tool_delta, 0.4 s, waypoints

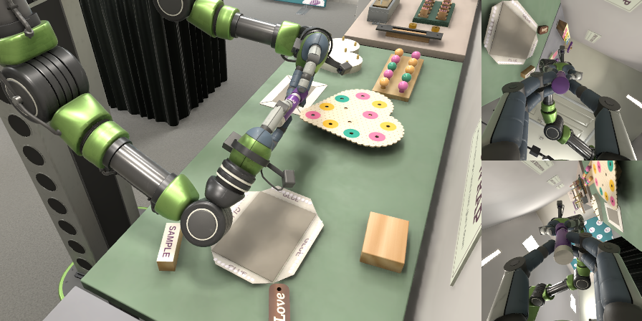R 63 401 602, 51 -11 85, -25 93 27, 13, tips 0 -15 145, 12 15 146, -12 14 146. L 98 392 656, -32 23 -92, 22 -92 -31, 15, tips 0 16 145, 12 -16 145, -12 -16 146. Base. Camera 601, -2 65 76, 100 3 0

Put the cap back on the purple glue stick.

R500500502500500500487t500521490i500478490m500484494 L494500523497502499505t500502500i500497500m500497500 B500500500
